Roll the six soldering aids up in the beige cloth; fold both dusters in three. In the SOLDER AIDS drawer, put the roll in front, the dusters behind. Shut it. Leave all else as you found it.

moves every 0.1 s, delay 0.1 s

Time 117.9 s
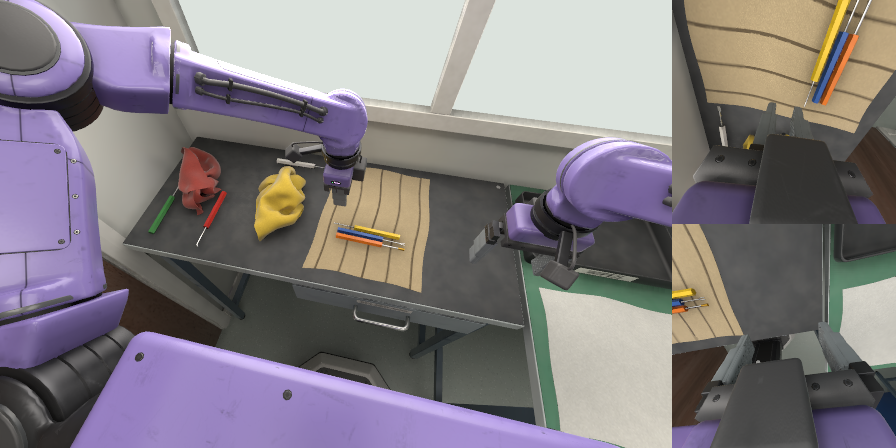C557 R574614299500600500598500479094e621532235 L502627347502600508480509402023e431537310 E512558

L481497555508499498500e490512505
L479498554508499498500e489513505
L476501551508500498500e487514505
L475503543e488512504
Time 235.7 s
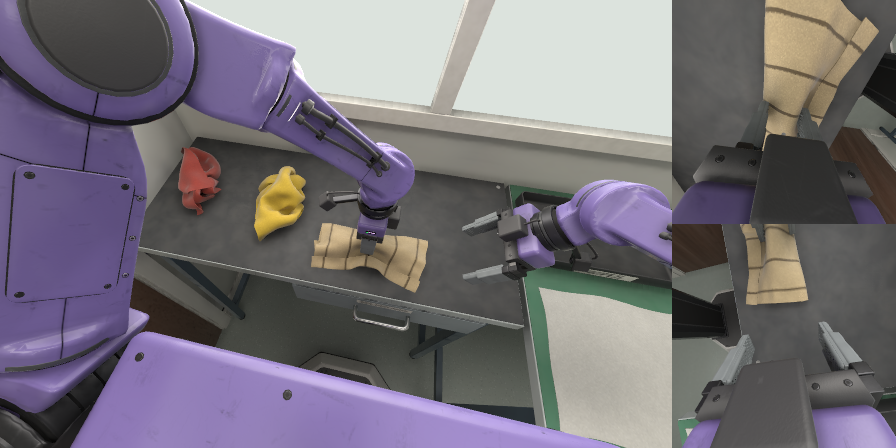C557 R564624308448585512521499598094e635566230 L518636321501600500479501402040e465521293 E512558

L500498501500500500497
hold
L500500500500500500497
hold
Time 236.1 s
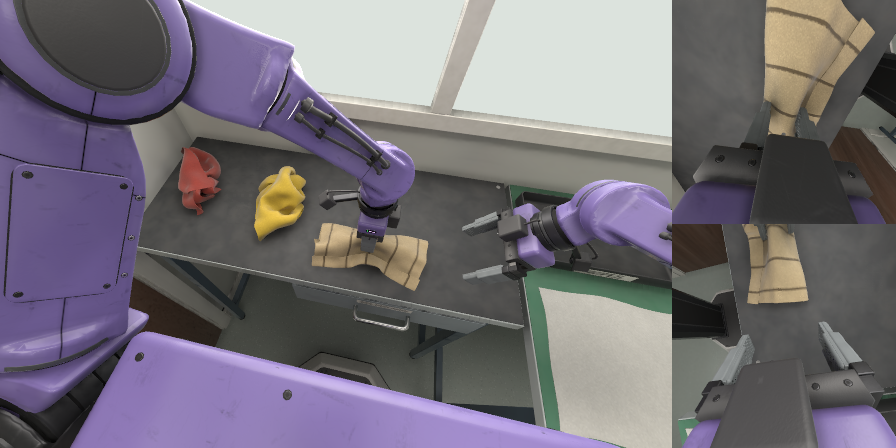C557 R564624308448585512521499598094e635566230 L518635321501600500479501402034e465521293 E512558

L500500500500500500497
hold
L500500500500500500497
hold
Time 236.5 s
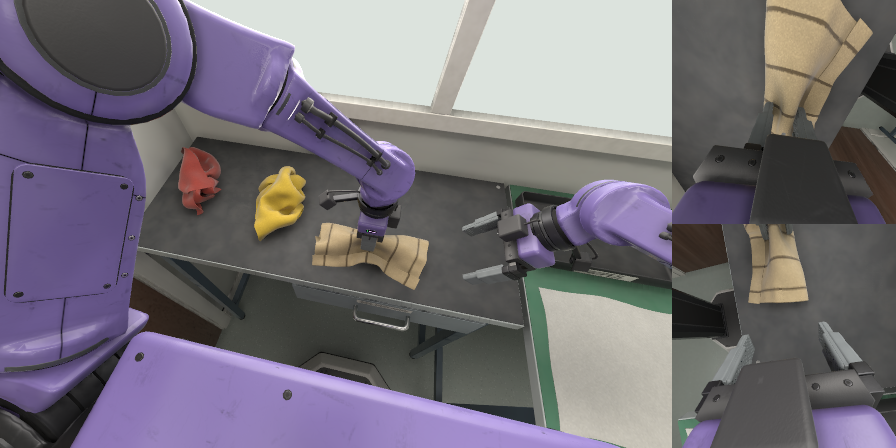C557 R564624308448585512521499598094e635566230 L518635321501600500479501402028e465521293 E512558

hold
hold
hold
hold
L500498502500500500511
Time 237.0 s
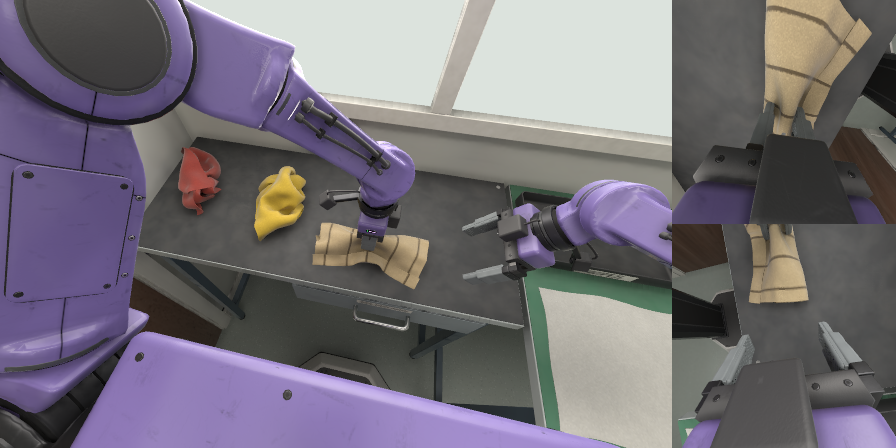C557 R564624308448585512521499598094e635566230 L518635321501600500479501402028e465521293 E512558

L501496505500500501512
L502495508
L502496509
L502498510
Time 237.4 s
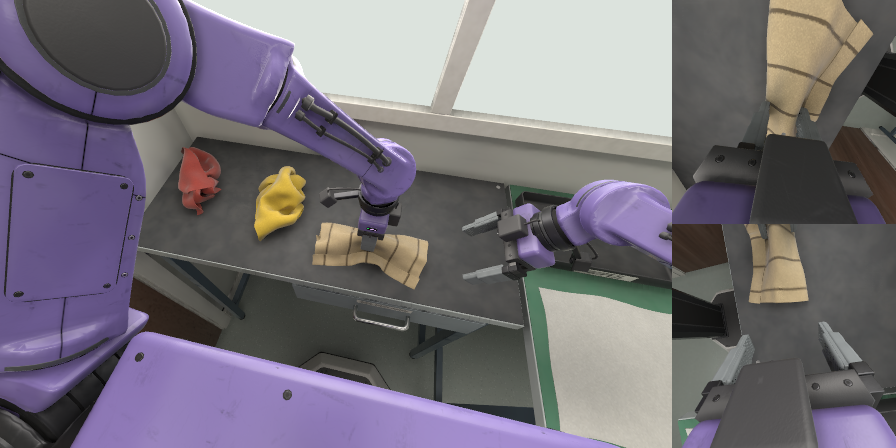C557 R564624308448585512521499598094e635566230 L519634322500600500479500402040e465522293 E512558

L502499510
L502499511
L502499511
L502499511
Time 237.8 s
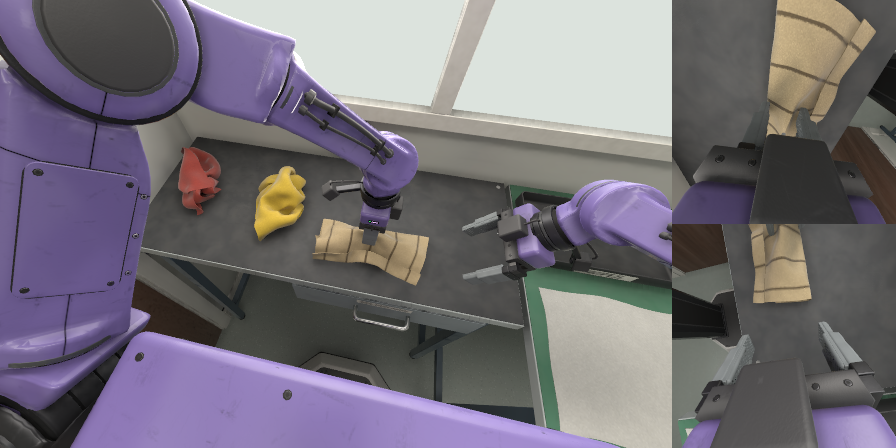C557 R564624308448585512521499598094e635566230 L520634326500600500479500402040e465523295 E512558

L502499511
L502499510
L502499510
L502499507
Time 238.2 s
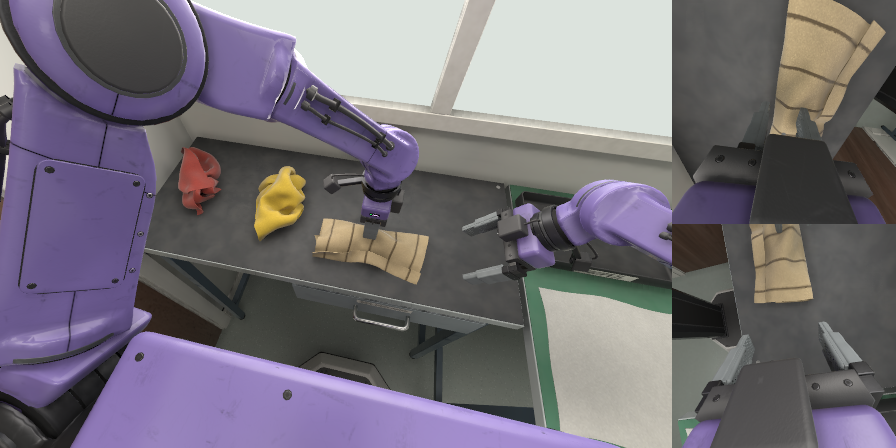C557 R564624308448585512521499598094e635566230 L520634329500600500479500402040e465524296 E512558

hold
hold
hold
hold
L499491501
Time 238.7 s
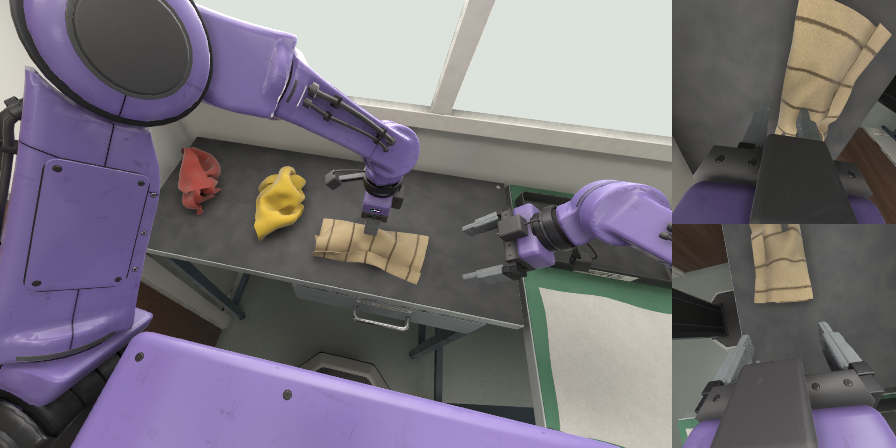C557 R564624308448585512521499598094e635566230 L521633330500600500479500402040e465525297 E512558

L498483503
L496475504499500499500
R498500499500500499488 L492475502
R490501497498500493500 L484480495
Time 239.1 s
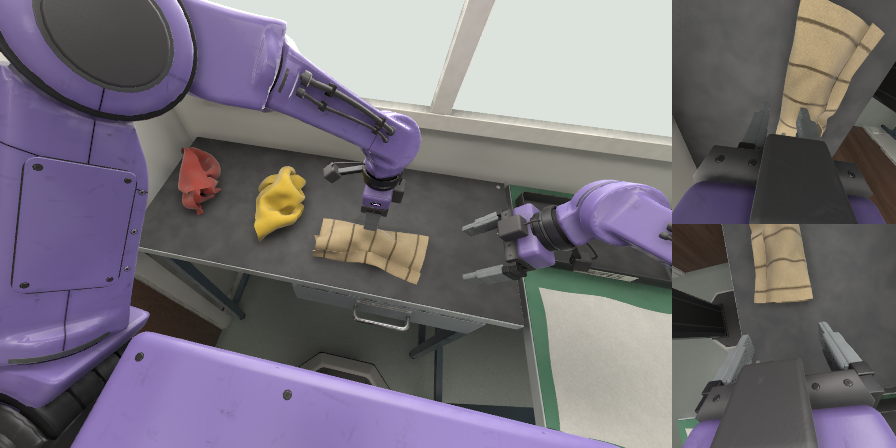C557 R564624308448585512521499598082e635566230 L519627331500600500479500402040e462522296 E512558

R481501495497500486488 L476488487
R473501493495500481500 L469494480
R470501492495500478487 L464499476
R470501492495500478500 L462501475
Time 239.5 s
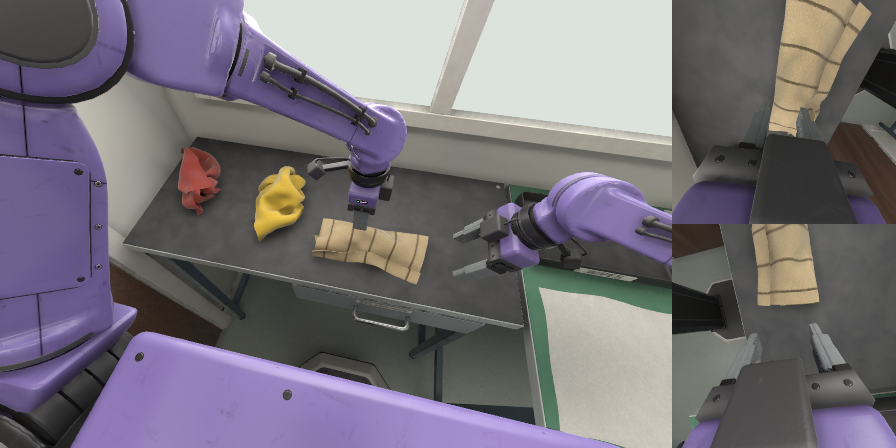C557 R557625306464593508521500598057e632558240 L511624326501600500479500402040e455517292 E512558

R471501492495500477488 L462502474
R471501492495500478500 L462502474
R471502492495500478495e454459553 L463503474
R473506492496500482500 L468507477
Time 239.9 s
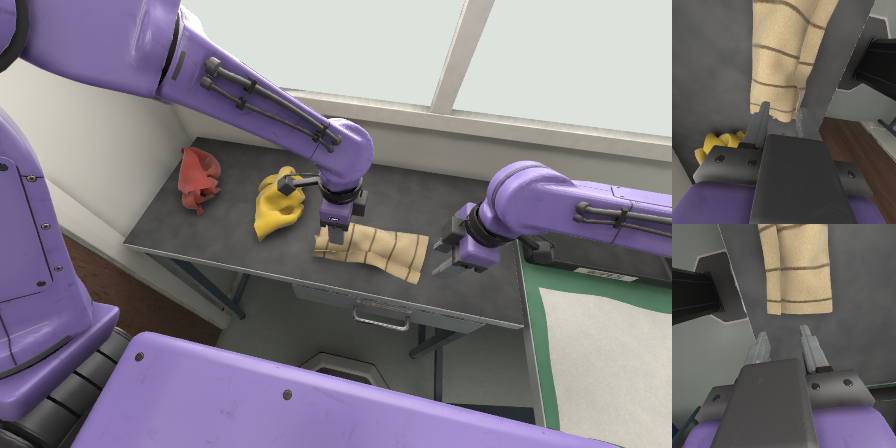C557 R548625303488599503521500598040e620544256 L499625318501600500479500402040e447512286 E512558

R476511492497500487500 L476512481
R481517492498500492500 L484517485
R486519494 L492520490
R491516496 L496516493
